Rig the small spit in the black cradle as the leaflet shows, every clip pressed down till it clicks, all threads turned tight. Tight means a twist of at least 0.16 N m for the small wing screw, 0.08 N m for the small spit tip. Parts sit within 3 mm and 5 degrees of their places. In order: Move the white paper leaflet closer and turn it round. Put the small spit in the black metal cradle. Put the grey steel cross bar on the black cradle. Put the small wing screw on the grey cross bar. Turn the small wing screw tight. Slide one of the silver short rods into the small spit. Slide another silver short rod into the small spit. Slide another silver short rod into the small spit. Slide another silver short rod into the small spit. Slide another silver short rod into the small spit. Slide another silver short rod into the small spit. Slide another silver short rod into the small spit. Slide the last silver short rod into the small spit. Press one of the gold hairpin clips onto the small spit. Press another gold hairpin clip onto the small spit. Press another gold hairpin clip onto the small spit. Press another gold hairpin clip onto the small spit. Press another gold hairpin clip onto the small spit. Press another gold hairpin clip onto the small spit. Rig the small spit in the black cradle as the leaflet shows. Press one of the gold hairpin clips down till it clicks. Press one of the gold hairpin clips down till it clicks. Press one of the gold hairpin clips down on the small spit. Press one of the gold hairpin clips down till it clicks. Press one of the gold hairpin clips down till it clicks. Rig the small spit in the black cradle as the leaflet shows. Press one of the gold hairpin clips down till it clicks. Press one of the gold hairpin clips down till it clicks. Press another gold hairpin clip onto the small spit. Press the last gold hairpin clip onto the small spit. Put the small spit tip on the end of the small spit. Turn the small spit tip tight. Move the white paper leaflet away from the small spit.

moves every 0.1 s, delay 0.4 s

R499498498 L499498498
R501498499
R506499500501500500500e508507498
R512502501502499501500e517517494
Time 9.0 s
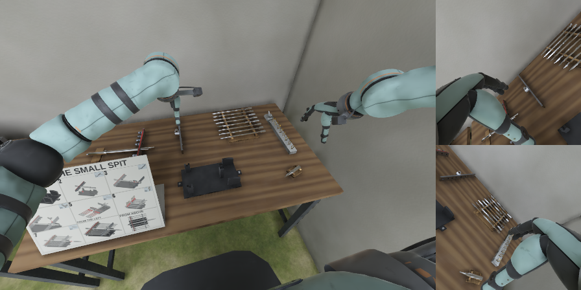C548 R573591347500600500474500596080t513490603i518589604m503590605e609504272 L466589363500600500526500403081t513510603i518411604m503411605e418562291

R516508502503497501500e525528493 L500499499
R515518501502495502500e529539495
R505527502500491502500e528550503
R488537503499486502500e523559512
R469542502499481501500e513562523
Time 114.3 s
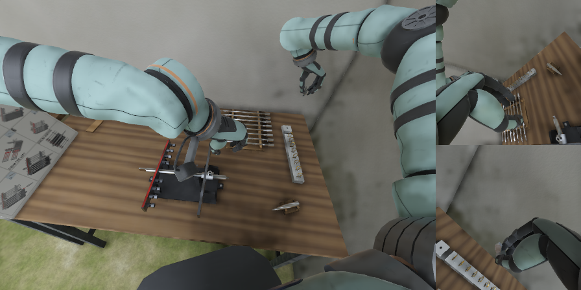C550 R580587385500600500599500490006t513528604i517548605m503545606e577524317 L506575307492597524406501466026t512479604i518441605m503441605e415519283

R490502492500481500500 L474522510
R487502490500476500500i500489496 L468527513
R485502489500473500500t502513495i500488495 L465530514499499500500
R486503489500472500500t502515495i499487495m500497499 L464532514
R486504489500472501500t502516494 L465532515500499499500
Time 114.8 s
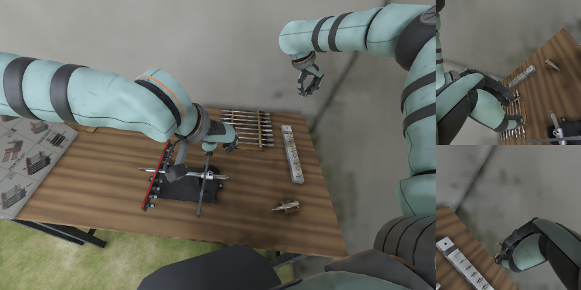C550 R577587384500600500600500506006t513528604i517548605m503546606e580522316 L500580310493597524406502465026t512479604i518441605m503441605e411523283

R486504489500472501500 L465532515
R486504489500472500500 L464532515499499500500
R486504490500472500500t502513496i499488495 L464532515499499500500
R486504490500472501500t502511497i500489496m501498499 L464532515500499499500
R486504489500472501500t502513496i500488495 L464532515500498499500
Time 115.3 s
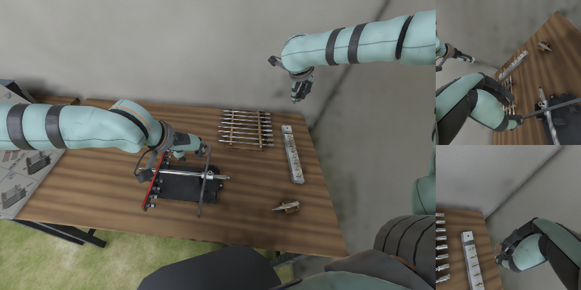C550 R570590379500600500583500556005t513528604i518547605m503545606e592520310 L481598318494597523407503464026t512479604i518441605m503441605e396538277

R486504489500472500500t502515495i500487495m500497499 L465532515
R486504490500472500500t502516494m500496498 L468528514500499500500
R486504490499472501500 L473524511
R486504490499472501500t503516494e509502492 L481517508
R487504489500472501500e506501494 L488509504500499500500
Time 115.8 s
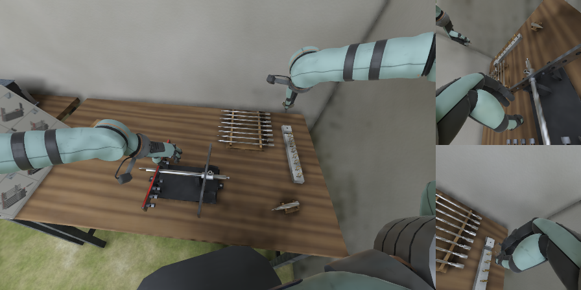C550 R562594374500600500542500591006t513528604i519547605m504546606e602523303 L461617327495598521408503462026t512479604i518441605m503441605e387550270

R487504489500471501500 L495503501
R486504489500471500500
R486504490500472500500 L500498499
R487504490500472501500
R486504490500472501500
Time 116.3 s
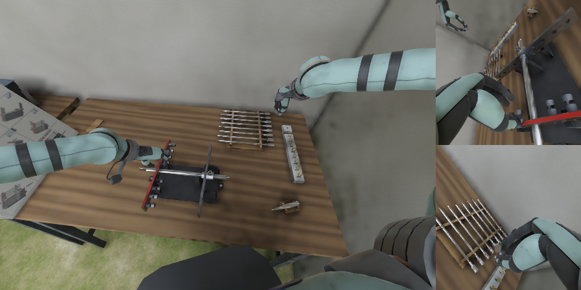C550 R554597368500600500488500599005t513528604i520547606m503546606e608525298 L450628332495598521408504460026t512480604i518441605m503441605e385556266

R486505490500471500500
R486504490500471500500
R485504489500471500500
R485505489500471500500t503514496m500497499
R486505490500471500500t503510497i497490496m500498499
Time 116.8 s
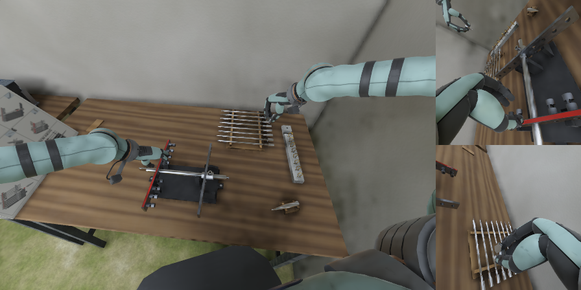C550 R546600363500600500438500578005t513528604i520547606m503546606e610527298 L450628333495598521408503460026t512480604i518441605m503441605e385557267

R486504490500472500500
R486504489500472500500t503512496
R485504489500471500500t502511497
R485504489500471501500t502512496e485512515
R485504489500471501500e482511516
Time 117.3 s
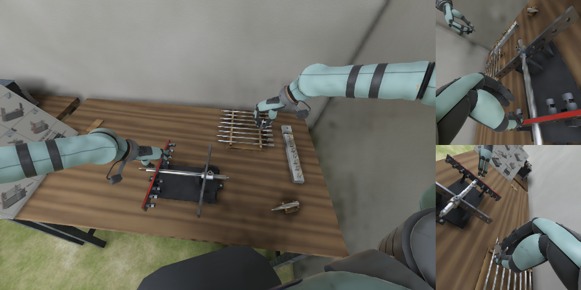C550 R539604358500600499406500534006t513528604i518547606m503545606e608533302 L450628333495598521408503460026t512480604i518441605m503441605e385557266

R486504490501472500500e481512516
R486504490501472500500
R486505489500472500500t502514496i500488495e479518515
R486504489500472500500t501512496i500489495
R486504490500472500500
